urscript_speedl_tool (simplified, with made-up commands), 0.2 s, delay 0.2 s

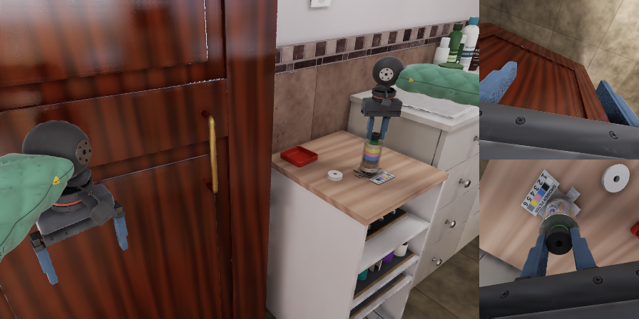R 440 456 1017, 0 100 0, -100 0 5, 31. L -266 425 440, 0 100 0, -76 0 -65, 110. Base. Camera 596, -1 47 88, 100 1 0

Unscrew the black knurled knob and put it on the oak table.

right: speedl(in_tool([-0.001, -0.001, 0.000, 0.02, -0.02, -1.58]), a=5)
right: rq_move(192)
left: speedl(in_tool([0.000, 0.000, 0.000, 0.00, 0.00, 0.00]), a=5)
left: rq_move(0)
set_base([0.000, 0.000, 0.00])
